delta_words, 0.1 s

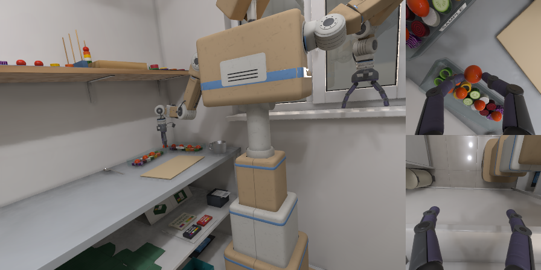R 687 119 937, 0 100 0, -81 0 59, 126, tips 0 -74 146, 0 74 147. L -293 299 1407, -3 100 5, 35 5 -94, 31, tips 0 23 146, 0 -24 146. Base. Camera 381, -2 18 98, 99 12 0

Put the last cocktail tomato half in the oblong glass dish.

R right 0 L left 37 up 2 away 43 tipaway 2 ccw 9 tipleft 1 close 15t500496499i500506498 B500500500
